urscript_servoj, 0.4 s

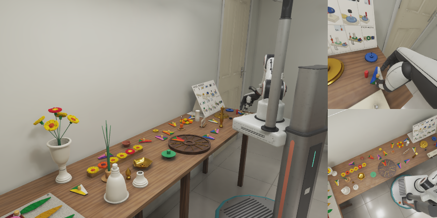R joints 49 61 70 -109 -42 126, 659 -457 45, 14 33 -93, 91 -41 -1, 22, tips 22 35 177, 22 97 178, 9 61 105, -14 57 94, -31 55 85. Torso joints 578. Base. Camera -822 1272 681, 82 -49 -29, -51 -86 1
servoj([0.8622, 1.0715, 1.2148, -1.9018, -0.7368, 2.2078])
rq_move(213)
set_thumb([0.022, 0.035, 0.177])
set_index([0.022, 0.097, 0.178])
set_middle([0.009, 0.061, 0.105])
set_ring([-0.014, 0.057, 0.094])
set_little([-0.031, 0.055, 0.085])
set_torso([0.578])
set_base([0.000, 0.000, 0.0000])

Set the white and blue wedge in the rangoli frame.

servoj([0.8536, 1.0845, 1.2228, -1.8784, -0.7168, 2.1731])
rq_move(235)
set_thumb([0.022, 0.043, 0.177])
set_index([0.022, 0.088, 0.178])
set_middle([0.009, 0.062, 0.105])
set_little([-0.030, 0.056, 0.085])
